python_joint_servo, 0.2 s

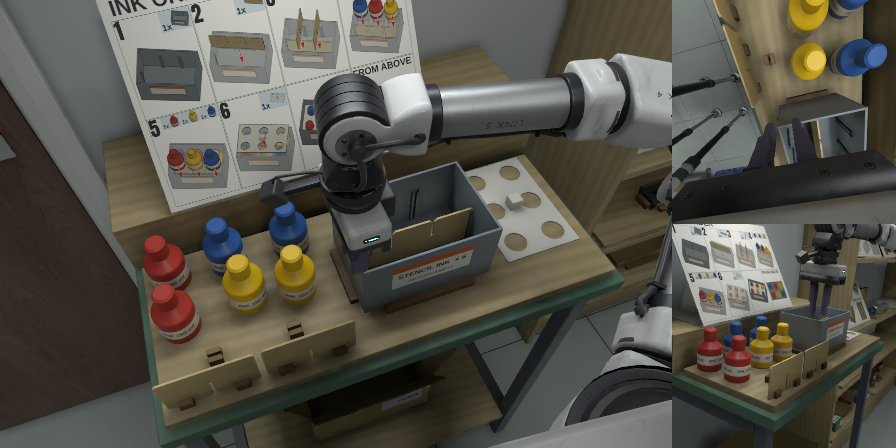R joints 46 106 -75 128 -69 92 -13, 571 132 158, 1 0 -100, 99 13 1, 23. Torso joints 589. Camera 199 205 716, 60 -9 -79, -20 -98 -5
arm.servo_j([0.803, 1.843, -1.302, 2.239, -1.201, 1.599, -0.220])
arm.gripper.move(0.023)
torso.move(0.589)

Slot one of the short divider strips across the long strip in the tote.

arm.servo_j([0.672, 1.880, -1.320, 2.266, -1.181, 1.555, -0.073])
